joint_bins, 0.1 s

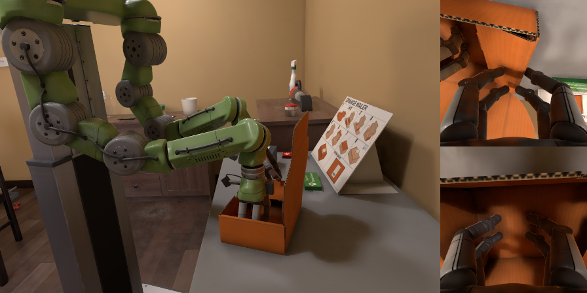R joints -21 1 45 53 137 123 73, 507 -29 817, 1 0 -100, 8 100 0, 40, tips 18 -28 146, 18 28 146, -18 29 146, -18 -28 146. L joints -6 -29 54 87 32 -95 -51, 525 135 889, 52 -11 -85, -3 99 -15, 31, tips 18 24 146, 18 -23 146, -18 -15 146, -18 11 145. Torso joints 724. Base. Camera 686 -691 1255, -36 89 -29, 93 35 -7

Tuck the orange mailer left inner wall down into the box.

128 128 128 128 128 128 128 94 128 128 128 128 128 128 128 128 128 128 128 128 128 128 128 128 128 128 128 65 127 129 129 128 128 128 128 128 128 128 128 128 128 128 128 128
